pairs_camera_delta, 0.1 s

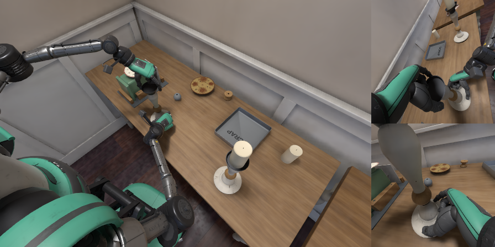R -136 -32 927, -36 -10 93, 81 -53 26, 50, tips 15 2 124, 15 92 126, 6 43 74, -10 40 66, -21 39 59. L -157 -158 755, 6 53 84, -98 -10 14, 48, tips 15 -5 125, 15 -92 125, 7 -44 74, -10 -40 66, -21 -39 60. Base. Camera 794, -8 -53 -84

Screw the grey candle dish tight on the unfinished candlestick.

R: position x=+1 y=+3 z=+6 grip=+1 thumb thumb_x=+0 thumb_y=+0 thumb_z=+0 index index_x=+0 index_y=+1 index_z=+0 middle middle_x=+0 middle_y=+0 middle_z=+0 ring ring_x=+0 ring_y=+0 ring_z=+0 little little_x=+0 little_y=+1 little_z=+0 | L: position x=+0 y=+0 z=+0 rotation rx=+0.0 ry=+0.0 rz=+0.1 thumb thumb_x=-2 thumb_y=+0 thumb_z=-1 index index_x=+0 index_y=+0 index_z=+0 middle middle_x=+0 middle_y=+0 middle_z=+0 ring ring_x=+0 ring_y=+0 ring_z=+0 little little_x=-1 little_y=+0 little_z=+0 | base forward=+0 left=+0 turn_left=+0.0
